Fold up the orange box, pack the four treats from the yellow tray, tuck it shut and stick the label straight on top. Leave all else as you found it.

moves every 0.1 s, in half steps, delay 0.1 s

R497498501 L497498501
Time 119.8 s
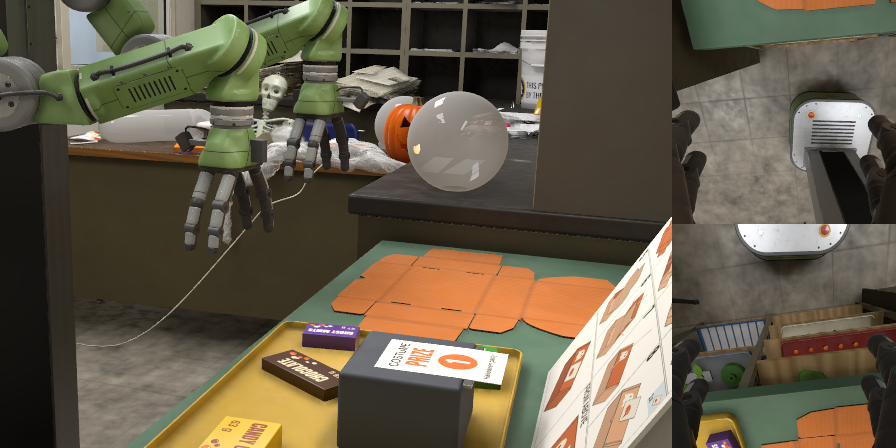C512 R466568540500600500543500590126t518426647i518574647m482574647r482426647e391521537 L495555613500600500458500409126t518574647i518426647m482426647r482574647e422512626

hold
Re500498500 Le504514500
R498500499e500496500 Le507524499
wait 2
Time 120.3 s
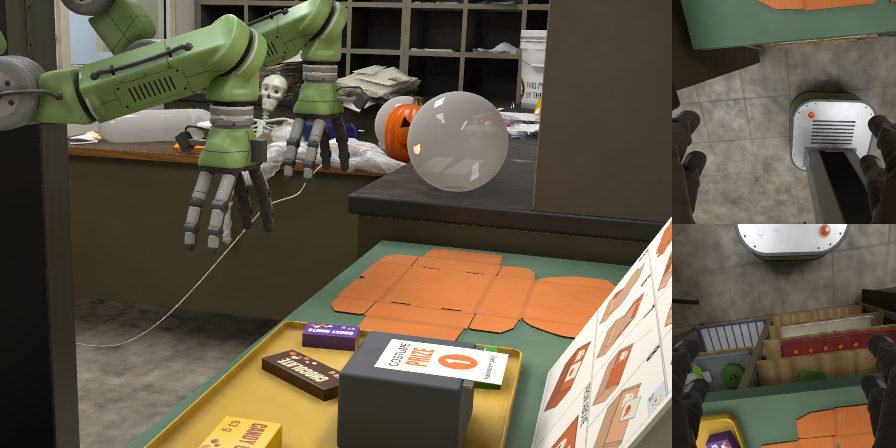C512 R466568540500600500543500590126t518426647i518574647m482574647r482426647e390520537 L495555613500600500458500409126t518574647i518426647m482426647r482574647e422515626

L498500499
hold
hold
hold
B505501503
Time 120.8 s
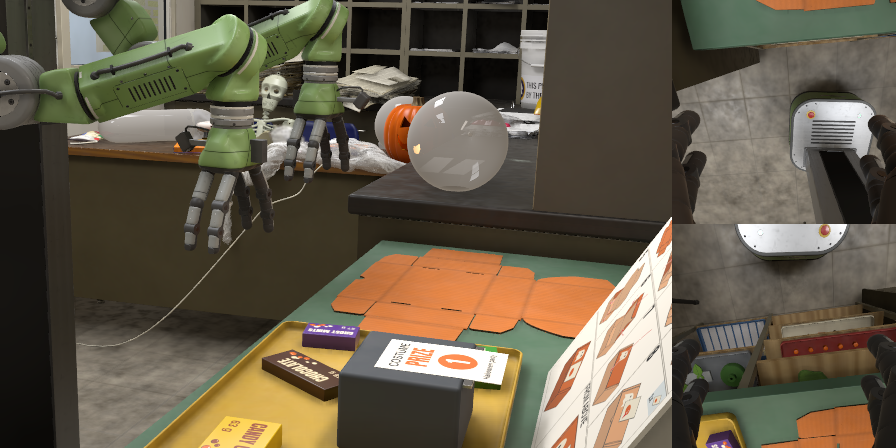C512 R466568540500600500543500590126t518426647i518574647m482574647r482426647e391520537 L495555613500600500458500409126t518574647i518426647m482426647r482574647e423515626

B517503509
B530505516
B539506521
B542507523
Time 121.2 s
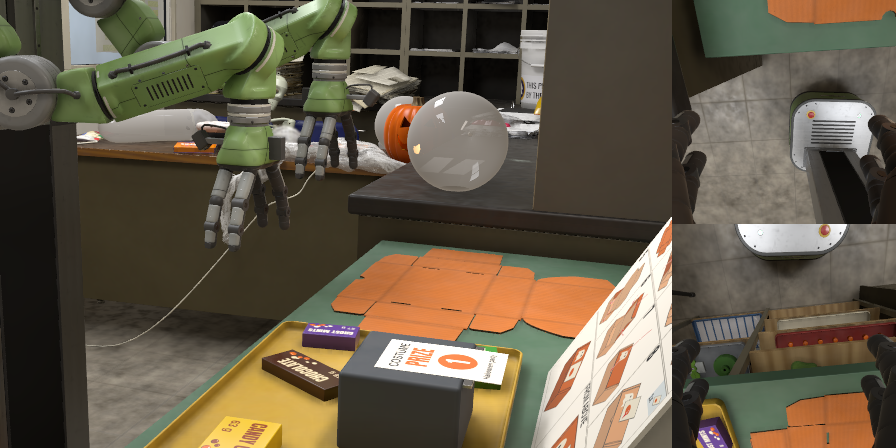C512 R475567540500600500539500592126t518426647i518574647m482574647r482426647e399520535 L501555614501600500461500408126t518574647i518426647m482426647r482574647e428515625

B539506522
B530505517
B516503509
hold
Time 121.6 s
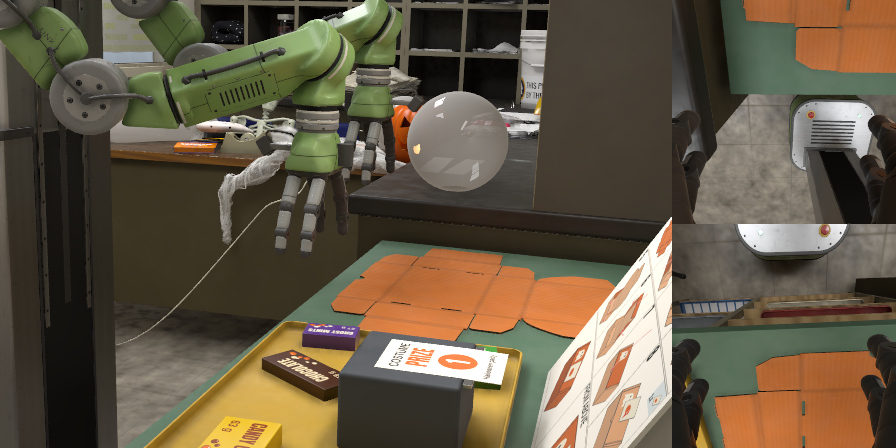C512 R496568541499600500534500594126t518426647i518574647m482574647r482426647e418520532 L518556617499600500466500406126t518574647i518426647m482426647r482574647e442515623

hold
hold
hold
hold
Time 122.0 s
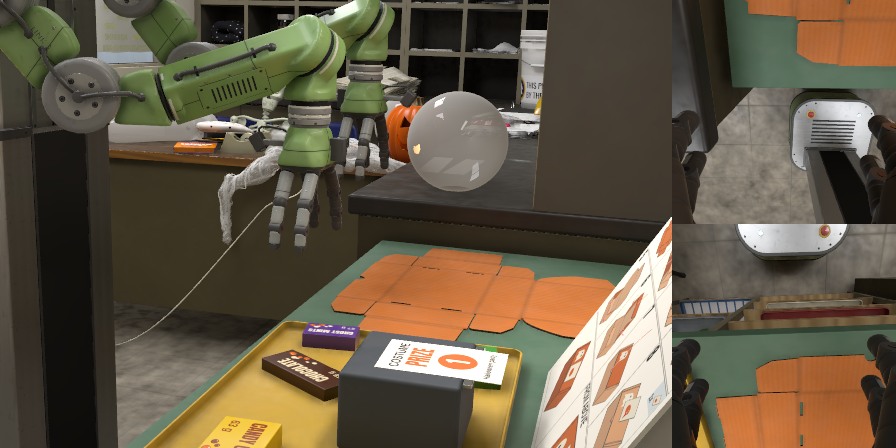C512 R493567542500600500534500594126t518426647i518574647m482574647r482426647e419520532 L515555618500600500466500406126t518574647i518426647m482426647r482574647e442515623

hold
hold
hold
hold
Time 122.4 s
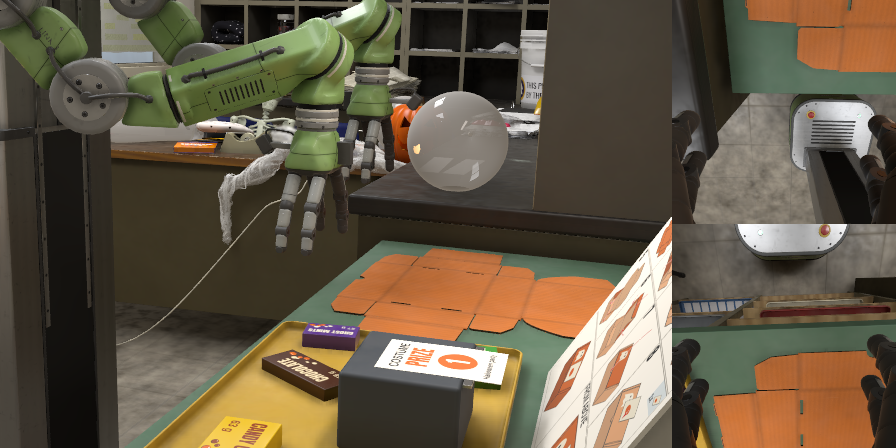C512 R495568542499600500534500594126t518426647i518574647m482574647r482426647e420520532 L517556617500600500466500406126t518574647i518426647m482426647r482574647e443515623

hold
hold
hold
hold
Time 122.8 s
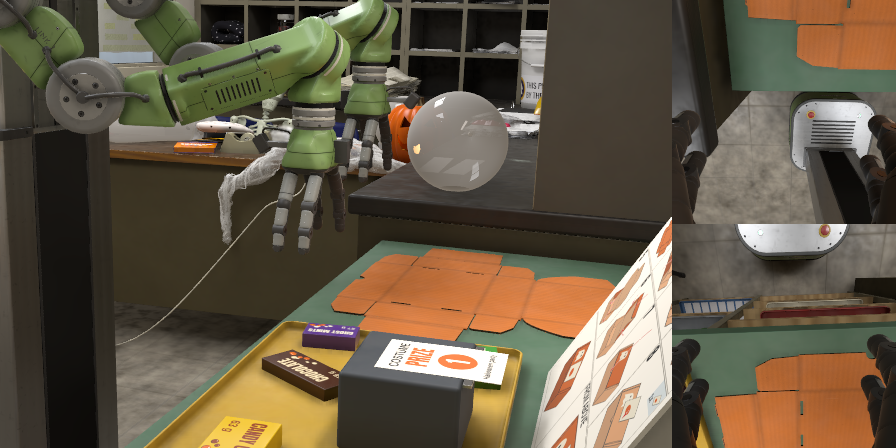C512 R494568542500600500534500594126t518426647i518574647m482574647r482426647e419520532 L516555617500600500466500406126t518574647i518426647m482426647r482574647e443515623

hold
hold
hold
hold
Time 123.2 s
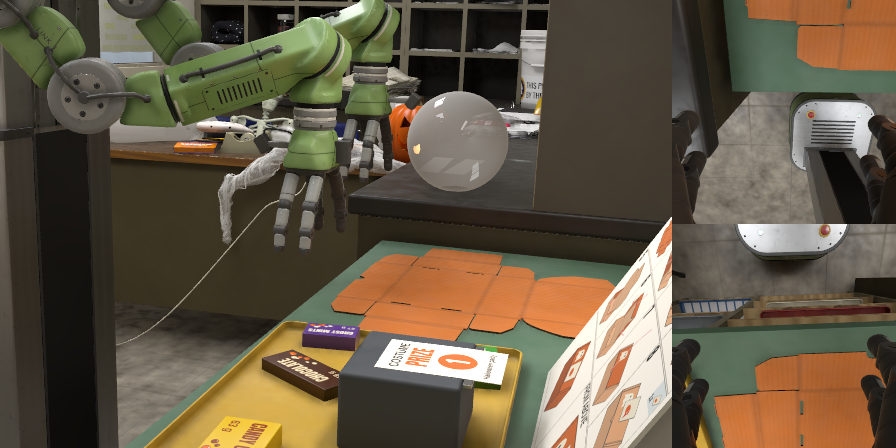C512 R494568542500600500534500594126t518426647i518574647m482574647r482426647e419520532 L516555617500600500466500406126t518574647i518426647m482426647r482574647e443515623

hold
hold
hold
hold
hold
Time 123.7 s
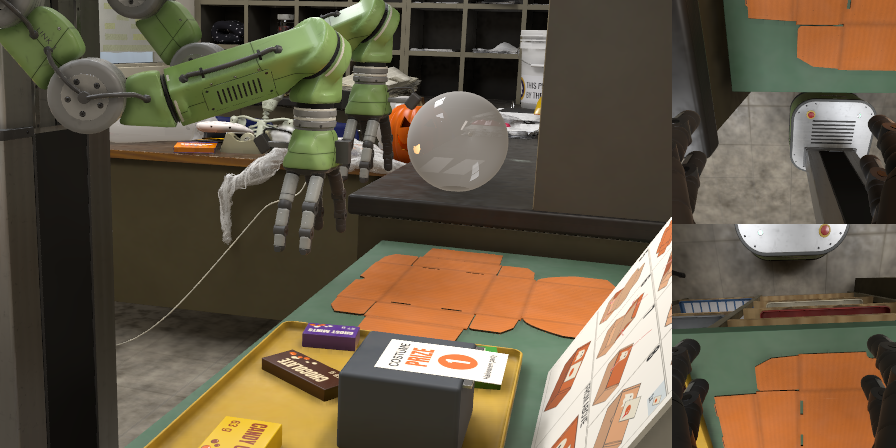C512 R494568542500600500534500594126t518426647i518574647m482574647r482426647e419520532 L516555617500600500466500406126t518574647i518426647m482426647r482574647e443515623

hold
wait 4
R503498495498498499500 L498500499500502500500t500499500i500501500m500501500r500499500
R521498466485488490500t500506500i500494500m500494500r500506500 L504502495498512499500t500494500i500506500m500506500r500494500
R542496436470478483500t500512500i500489500m500489500r500511500 L509504491496522498500t500488500i500512500m500512500r500488500e507500499
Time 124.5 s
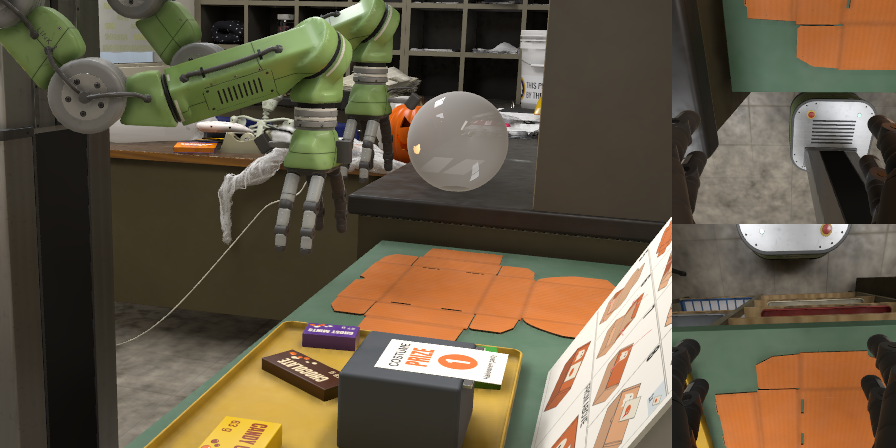C512 R495568540501600498532502595126t518426647i518573647m482573647r482427647e420520532 L517556617500600500465500407126t518573647i518427647m482427647r482573647e443515623

R557488421462470481500t500511500i500489500m500489500r500511500 L514504489496526498500t500489500i500511500m500511500r500489500e510498498
R562478415456466481500t500509499i500490499m500490499r500510499 L517504488497530496500t500491500i500511500m500511500r500489500
R566468412452464481500t500506500i500489500m500489500r500511500 L517506488497532496500t500494500i500504500m500504500r500496500
R568458411446462482500t500505500i500489500m500489500r500511500 L516506486497534496500t500495500i500504500m500504500r500496500
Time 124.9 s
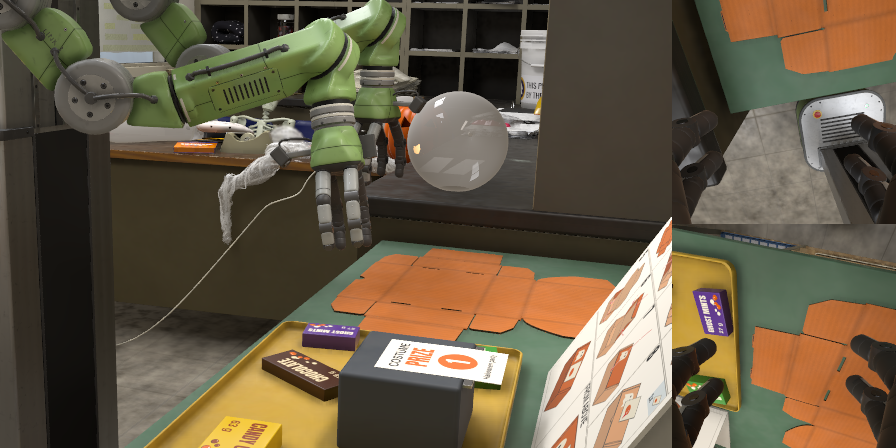C512 R509564522518594471511527596102t518441647i518559647m482559647r482441647e422520532 L520557614501600497445498416102t518559647i518441647m482441647r482559647e446516623

R570446412443462485500t500505500i500488500m500488500r500512500 L518506486497536496500i500500499m500500499r500500499
R571434415437460487500t500507500i500489498m500489498r500511498 L520504486495536496500t500498501i500514501m500514501r500486501
R571422423433458492500t500508500i500489493m500489493r500511493 L521504484495538496500t500502500i500501500m500501500r500499500
R571412432429458494500t500508500i500488487m500488487r500512487 L521506484496540494500t500500499i500503500m500503500r500497500
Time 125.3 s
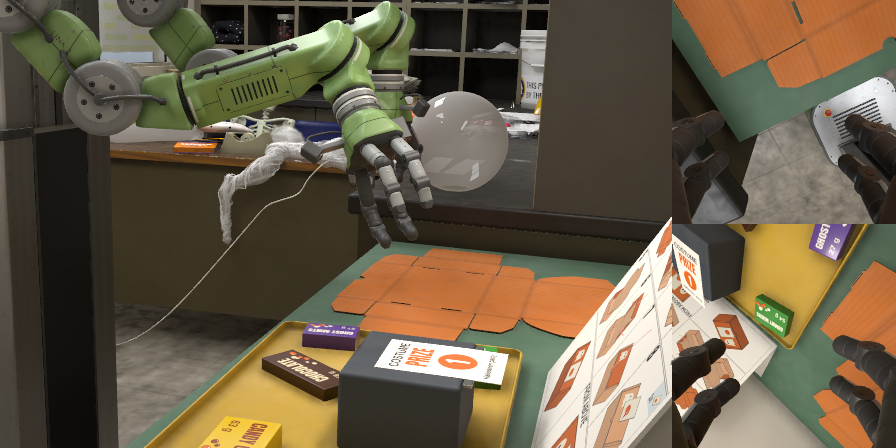C512 R525552502538573443489565575080t518448647i518544646m482544646r482456646e425521532 L525559611502600494425498434091t518555647i518448647m482448647r482552647e449518623

R571402441425458499500t500509497i500490486m500490486r500510486 L523506485496540494500t500487499i500517499m500517499r500483499
R569396454421458501500t500509493i500496493m500496493r500504493 L524506483496542494500t500499500i500499500m500499500r500501500
R570392472418460504500t500509490i500498496m500498496r500502496 L524506483497544492500t500502500
R566390488416462508500t500507491e507500499 L524504483497544492500e522516495
